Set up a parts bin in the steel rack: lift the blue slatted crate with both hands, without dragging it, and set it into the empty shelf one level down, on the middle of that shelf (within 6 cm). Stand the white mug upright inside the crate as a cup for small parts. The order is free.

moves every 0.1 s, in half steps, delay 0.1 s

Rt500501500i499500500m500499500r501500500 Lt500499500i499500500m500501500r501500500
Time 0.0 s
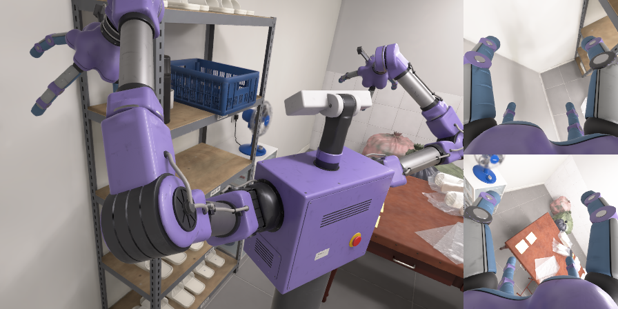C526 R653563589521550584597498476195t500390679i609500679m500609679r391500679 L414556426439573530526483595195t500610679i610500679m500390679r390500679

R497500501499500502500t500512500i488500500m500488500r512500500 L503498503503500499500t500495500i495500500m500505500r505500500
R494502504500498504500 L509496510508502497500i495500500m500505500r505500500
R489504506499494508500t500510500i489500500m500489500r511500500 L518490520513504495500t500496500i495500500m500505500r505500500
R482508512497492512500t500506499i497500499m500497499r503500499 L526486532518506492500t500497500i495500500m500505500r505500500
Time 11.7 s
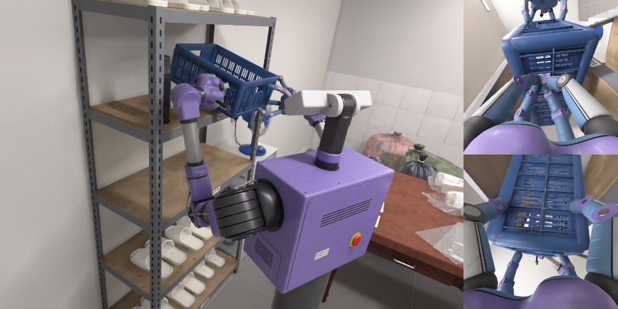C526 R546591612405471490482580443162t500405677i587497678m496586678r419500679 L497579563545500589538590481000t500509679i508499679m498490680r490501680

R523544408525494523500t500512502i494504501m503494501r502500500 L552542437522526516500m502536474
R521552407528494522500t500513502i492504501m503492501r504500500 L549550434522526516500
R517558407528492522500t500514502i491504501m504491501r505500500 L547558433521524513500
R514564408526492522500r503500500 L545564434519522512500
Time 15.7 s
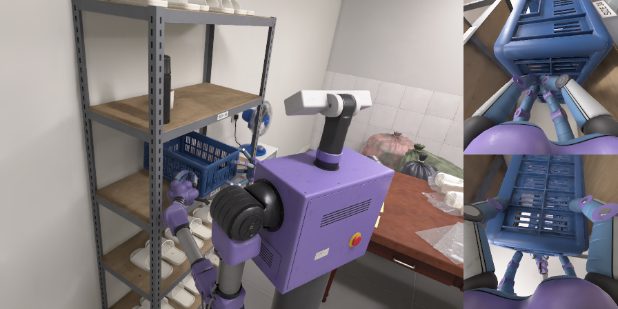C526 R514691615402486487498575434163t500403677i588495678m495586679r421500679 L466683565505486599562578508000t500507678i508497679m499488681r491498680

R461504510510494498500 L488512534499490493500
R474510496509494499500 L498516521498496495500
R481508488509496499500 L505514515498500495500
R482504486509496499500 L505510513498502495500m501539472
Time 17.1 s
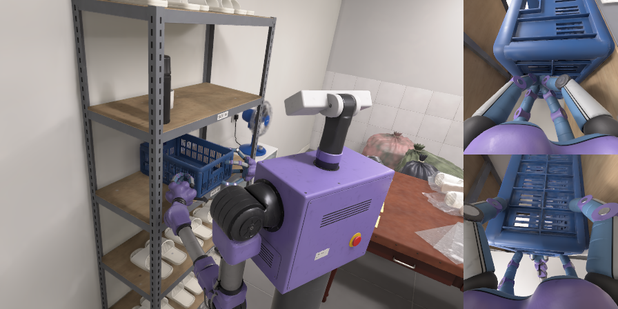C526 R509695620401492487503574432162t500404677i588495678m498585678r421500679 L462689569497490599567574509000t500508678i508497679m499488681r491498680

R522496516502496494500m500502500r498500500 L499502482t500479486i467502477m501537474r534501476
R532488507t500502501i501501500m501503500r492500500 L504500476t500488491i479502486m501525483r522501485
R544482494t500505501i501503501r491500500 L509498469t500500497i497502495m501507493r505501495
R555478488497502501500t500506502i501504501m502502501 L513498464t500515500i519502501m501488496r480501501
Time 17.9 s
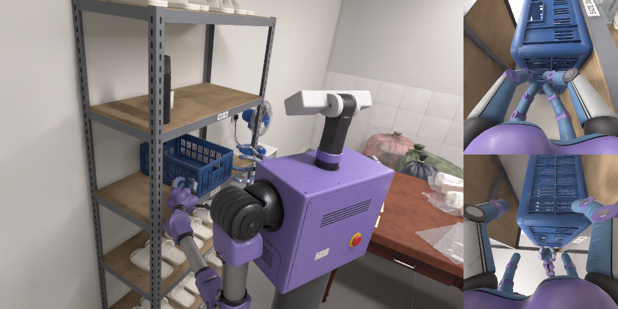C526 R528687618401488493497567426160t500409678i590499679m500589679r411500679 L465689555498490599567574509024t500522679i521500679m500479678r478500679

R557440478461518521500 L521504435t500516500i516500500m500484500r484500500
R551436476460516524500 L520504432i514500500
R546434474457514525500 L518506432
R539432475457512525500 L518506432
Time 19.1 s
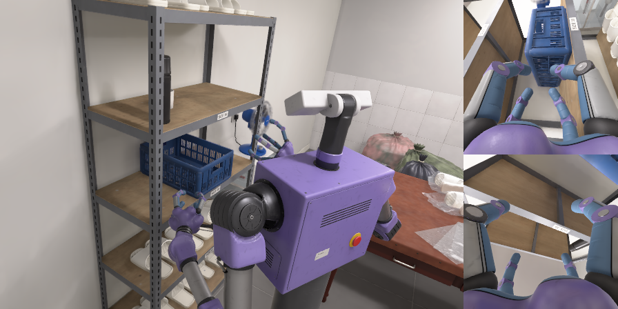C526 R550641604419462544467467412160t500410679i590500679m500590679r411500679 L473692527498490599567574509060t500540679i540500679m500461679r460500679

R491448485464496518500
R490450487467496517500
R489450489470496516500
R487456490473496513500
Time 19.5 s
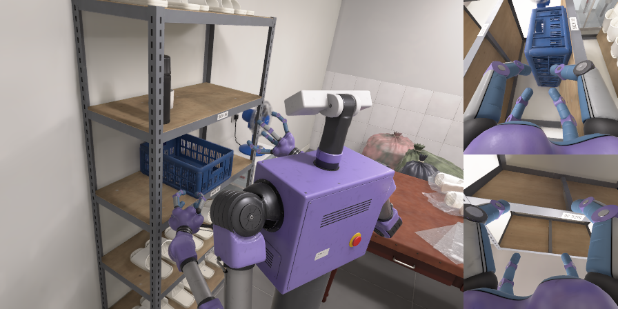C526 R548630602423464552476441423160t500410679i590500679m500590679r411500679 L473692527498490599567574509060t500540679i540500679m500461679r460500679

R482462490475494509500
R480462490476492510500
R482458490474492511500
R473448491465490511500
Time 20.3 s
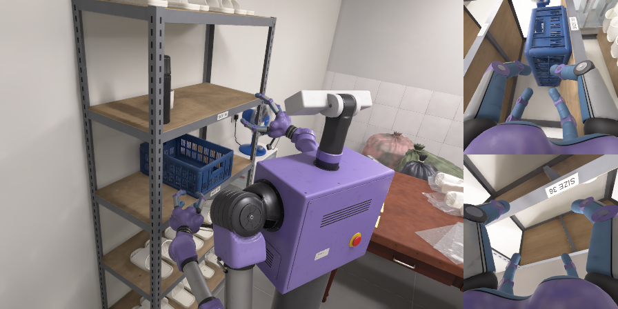C526 R536607597419478554500407463160t500410679i590500679m500590679r411500679 L473692527497490599567574509060t500540679i540500679m500461679r460500679

R433430489453474504500
R430434490456476501500
R428440492457476499500
R421446493456476497500
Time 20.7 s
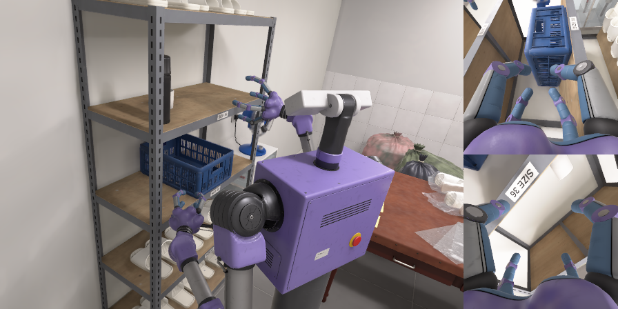C526 R521592594410492543508400497160t500410679i590500679m500590679r411500679 L473692527497490599567574509060t500540679i540500679m500461679r460500679

R415448495457478493500
R408454496459480489500
R402462496462482486500
R397472498465484485500
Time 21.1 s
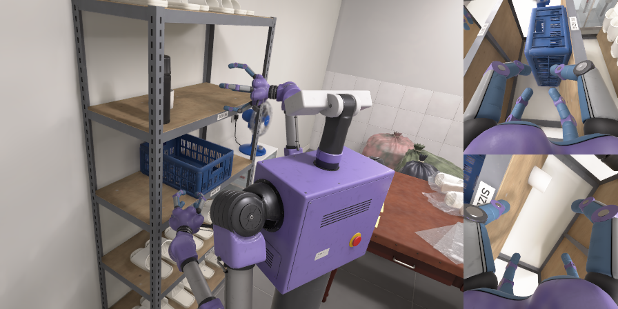C526 R501582592404508527500405530160t500410679i590500679m500590679r411500679 L473692527497490599567574509060t500540679i540500679m500461679r460500679

R394482499466484484500
R392492500468486482500
R392500500471490481500
R392506500474492480500
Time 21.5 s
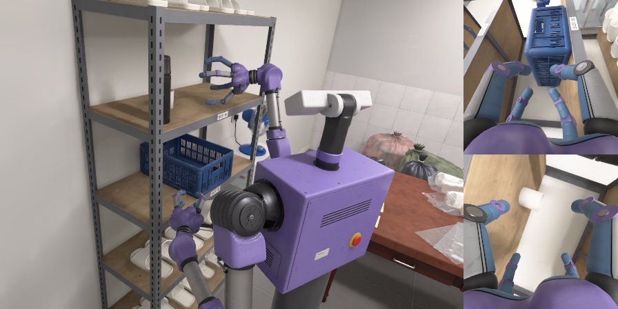C526 R478579591404525511484416552160t500410679i590500679m500590679r411500679 L473692527497490599567574509060t500540679i540500679m500461679r460500679

R392510500474492480500
R402512500477494482500
R416512500480498485500
R437512500485500489500
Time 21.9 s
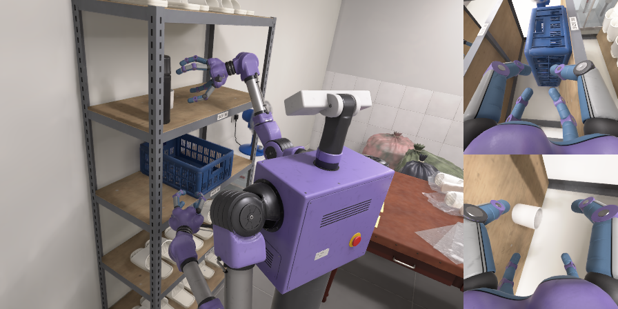C526 R455581589408540498469430564160t500410679i590500679m500590679r411500679 L473692527497490599567574509060t500540679i540500679m500461679r460500679

R458510502490502492500
R478508506
R493504506500502500500
hold
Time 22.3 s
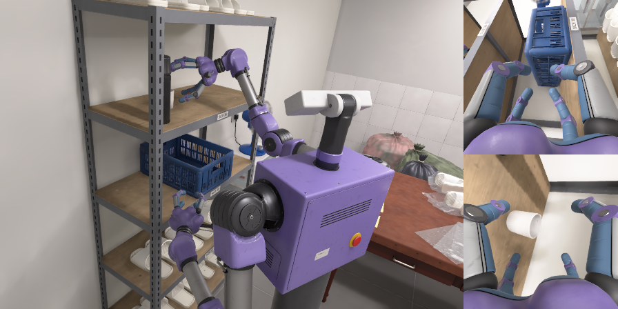C526 R447583589410544495465436569160t500410679i590500679m500590679r411500679 L473692527497490599567574509060t500540679i540500679m500461679r460500679

hold
hold
hold
R501502503
R501502503
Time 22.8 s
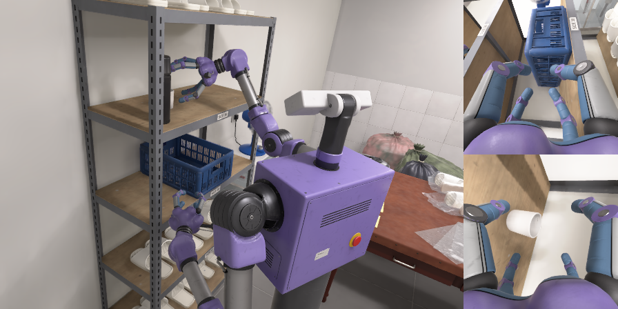C526 R447583589410544496465436569160t500410679i590500679m500590679r411500679 L473692527498490599567574509060t500540679i540500679m500461679r460500679

R501500503
hold
hold
hold
R489504500t500505500i495500500m500494500r504500500
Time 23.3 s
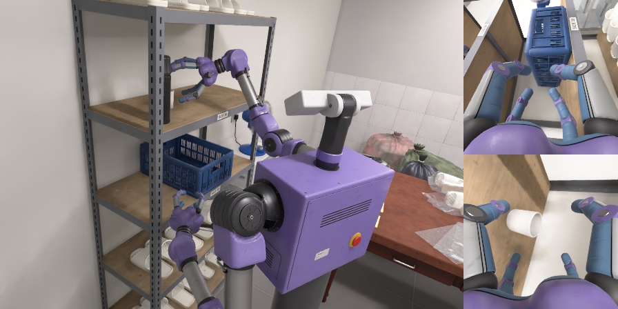C526 R448583590410544496466436569160t500410679i590500679m500590679r411500679 L473692527498490599567574509060t500540679i540500679m500461679r460500679

R477508499t500511500i490500500r510500500
R462512497t500506500i495500500m500494500r504500500
R450514496t500507500i495500500m500494500r504500500
R445516497t500505500i495500500m500494500r504500500
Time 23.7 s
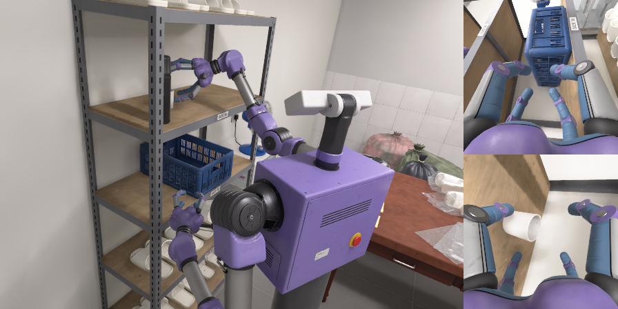C526 R441585589410544496465436569146t500418679i583500679m500584678r417500679 L473692527497490599567574509060t500540679i540500679m500461679r460500679

R450516496t500507500m500494500
R462514497t500505500i495500500m500494500r505500500
R473508497t500499500i495500500r505500500
R485504500t500499500r505500500
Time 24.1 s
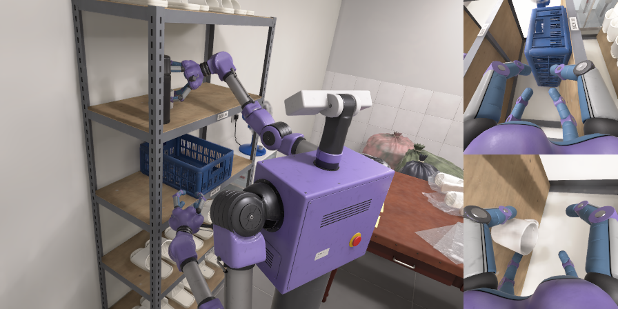C526 R432588589410544496465436569132t500425679i578500679m500577678r421500679 L473692527497490599567574509060t500540679i540500679m500461679r460500679

Rt500501500
Rt500500501i498500500m500497500
Rt500506500i489500499m500488500r510500499
R500502500t500510500i490500500m500489500r510500500
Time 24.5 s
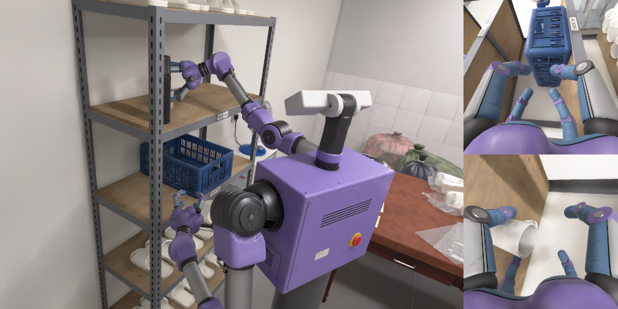C526 R431588589410544496465436569130t500424679i574500679m500574678r425500679 L473692527498490599567574509060t500540679i540500679m500461679r460500679

R500502500498500499500t500511499i488500500m500488500r512500500
Rt500512500i488500500m500488500r512500500
R502500501t500512500i488500500m500488500r512500500
Rt500511500i488500500m500488500r499500500
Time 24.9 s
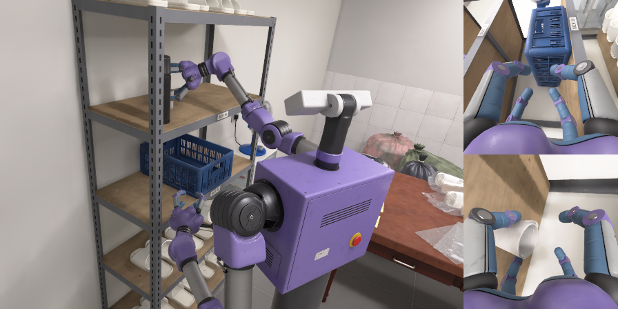C526 R431589589410544496465437569102t500437679i560500679m500559679r439500679 L473692527498490599567574509060t500540679i540500679m500461679r460500679

Rt500502499i497500499m500497499r504499499
Rt500507498i490500497m500490497r516497496
Rt500513496i482500494m500482494r529497492
Rt500518495i479500493m500479493r530498492
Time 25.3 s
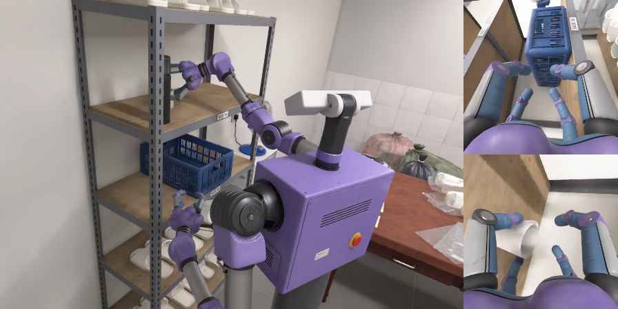C526 R431589589410544496465437569089t500440679i549500677m500549677r442502678 L473692527498490599567574509060t500540679i540500679m500461679r460500679

Rt500522494i482500494m500482494r528495492
Rt500523494m500489497r523488494
R501500498i495500500m500495500r519483495
Rt500520495r519480495
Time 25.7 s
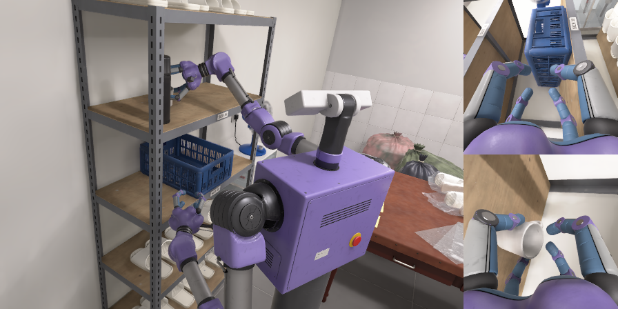C526 R431589589410544496465437569064t500444678i529500670m500528671r452512676 L473692527498490599567574509060t500540679i540500679m500461679r460500679

R502502501t500519495r520479494
hold
R502502501t500518495i501500500m500502500r520478493
Rt500517495i502500500r519478494
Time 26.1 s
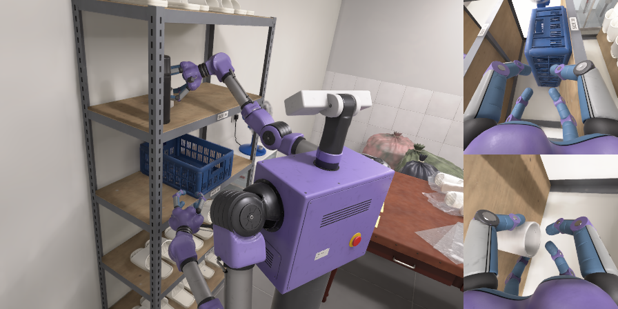C526 R431589589410544496465437569063t500444678i528500672m500527671r450511677 L473692527498490599567574509060t500540679i540500679m500461679r460500679

Ri503500501m500503501r518477495
Rt500516496r517477495
Rt500518495i500501500m500501500r519477493
Rm500499500r521477493
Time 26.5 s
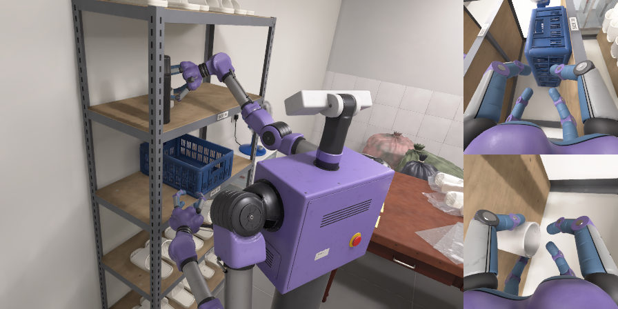C526 R431589589410544496465437569066t500444678i531500672m500530672r449510678 L473692527498490599567574509060t500540679i540500679m500461679r460500679

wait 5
R500498500
R500492500r520478493
R498484499
R501476498
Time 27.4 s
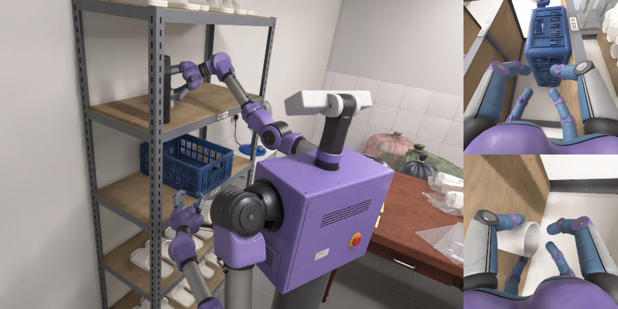C526 R431589589411544495465437569066t500444678i530500672m500529672r449509678 L473692527498490599567574509060t500540679i540500679m500461679r460500679

R501474498
R502476501
R500480500
R500486500
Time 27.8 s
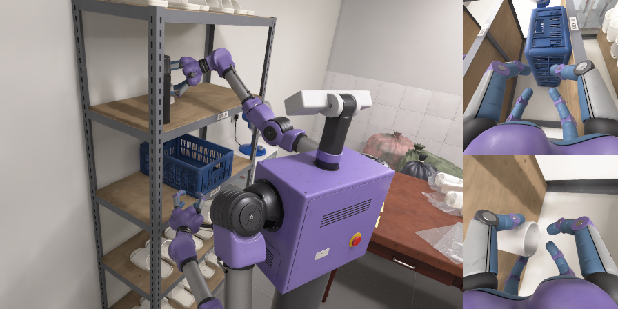C526 R431584589410544495465437569066t500444678i530500672m500529672r448509678 L473692527498490599567574509060t500540679i540500679m500461679r460500679

hold
hold
hold
hold
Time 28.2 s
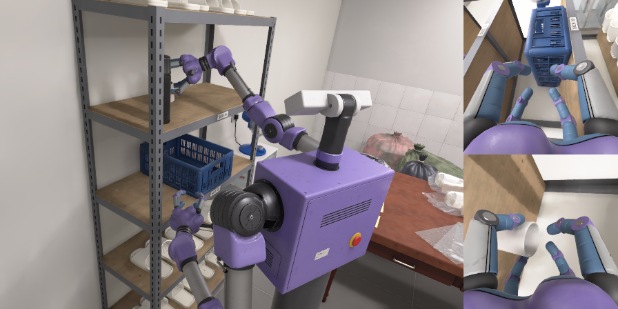C526 R431582589410544496465437569066t500444678i530500672m500529672r448509678 L473692527498490599567574509060t500540679i540500679m500461679r460500679

hold
R499498497
hold
R501498498
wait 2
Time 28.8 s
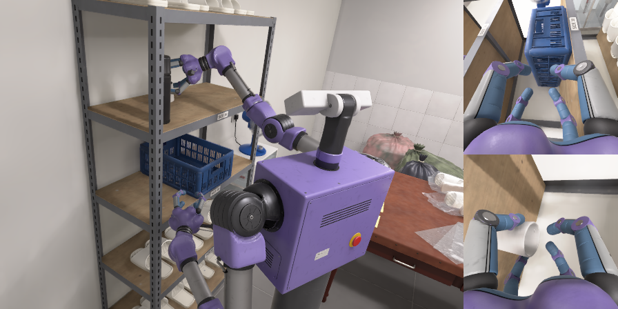C526 R431582588410544496465437569066t500444678i530500672m500529672r448509678 L473692527498490599567574509060t500540679i540500679m500461679r460500679

R509498499496500500500
R522498500491498501500
R546498504487494501500
R568496504487492501500
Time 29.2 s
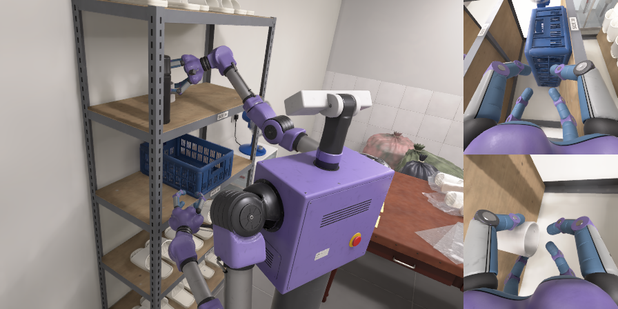C526 R433582588410544494465439571066t500444678i530500672m500529672r448509678 L473692527498490599567574509060t500540679i540500679m500461679r460500679

R590496507491490501500
R604496506496488500500
R611496505498488499500
R611496503500490500500
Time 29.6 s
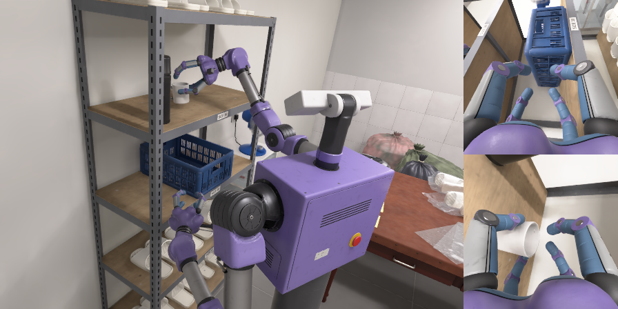C526 R451581589411542485461443573066t500444678i530500672m500529672r448509678 L473692527498490599567574509060t500540679i540500679m500461679r460500679

R610498501500490500500
R610500501501490498500
R610502501499492497500
R611504499498494499500
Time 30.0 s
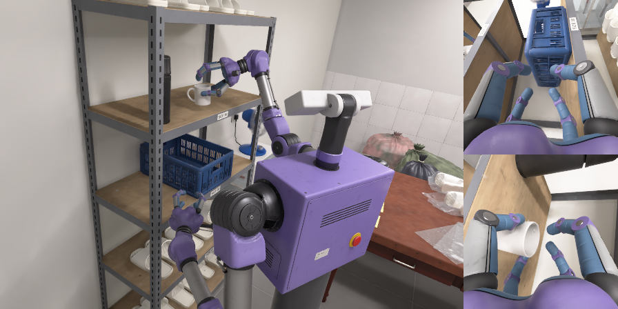C526 R478581589412542480457443570066t500444678i530501672m500529672r448508678 L473692527498490599567574509060t500540679i540500679m500461679r460500679

R610512501500494500500
R607522503501494498500
R596542510499494497500
R582562517499494497500
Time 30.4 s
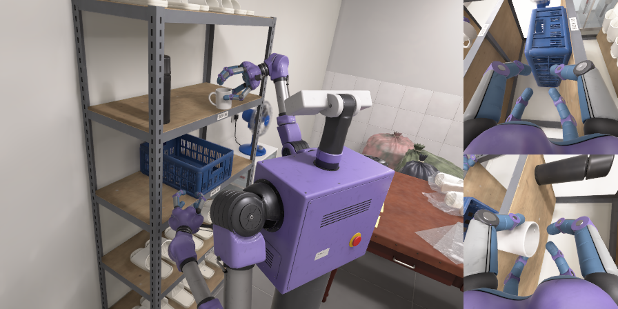C526 R498583589412542478456443569066t500444678i530501672m500529672r448508678 L473692527498490599567574509060t500540679i540500679m500461679r460500679

R565582527498494499500
R550592532
R542598535t501520494i499499499m500499499r520479493
R537598535499498502500
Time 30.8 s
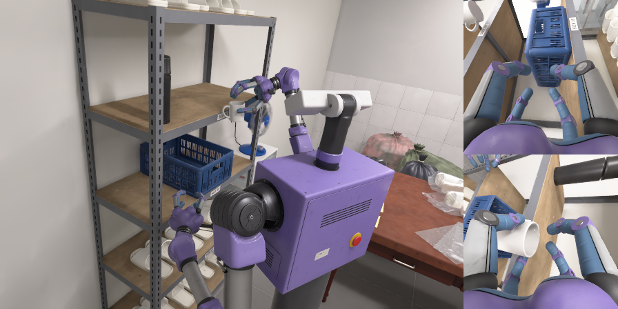C526 R513600594413542475454443568066t500444678i530501672m500529672r448508678 L473692527498490599567574509060t500540679i540500679m500461679r460500679

R532600537498498504500
R528602538498500506500i499500500r522480493
R521600539498500510500
R515598543496502514500
